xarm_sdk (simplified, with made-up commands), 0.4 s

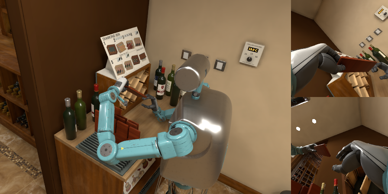R 399 -278 221, 63 73 27, 2 -36 93, 27, tips 15 26 125, 21 67 126, 4 68 126. L 461 -104 403, 7 -77 -63, -5 63 -77, 3, tips 15 -37 124, 21 -55 125, 4 -55 126. Base. Camera -20 944 1053, 27 -81 -52, -92 -37 10
right.set_servo_cartesian([399.1, -277.7, 221.0, 73.8, -14.0, 143.4])
right.set_gripper_position(236)
right.move_thumb(14.9, 26.1, 124.8)
right.move_index(20.8, 67.4, 125.8)
right.move_middle(4.2, 68.1, 125.5)
left.set_servo_cartesian([461.0, -104.3, 403.4, -129.3, 0.1, -175.2])
left.set_gripper_position(30)
left.move_thumb(15.4, -36.7, 124.3)
left.move_index(21.2, -55.1, 125.2)
left.move_middle(4.2, -55.1, 125.9)
base.move(0.0, 0.0, 0.0)

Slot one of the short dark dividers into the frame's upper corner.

right.set_servo_cartesian([375.9, -290.1, 248.2, 60.0, -22.6, 150.7])
right.set_gripper_position(234)
right.move_thumb(15.1, 26.6, 124.8)
right.move_index(20.8, 67.0, 125.8)
right.move_middle(4.2, 67.7, 125.5)
left.set_servo_cartesian([460.8, -104.3, 403.6, -129.3, 0.0, -175.2])
left.set_gripper_position(0)
left.move_thumb(17.2, -56.7, 116.4)
left.move_index(20.2, -42.9, 120.1)
left.move_middle(4.7, -46.7, 121.8)
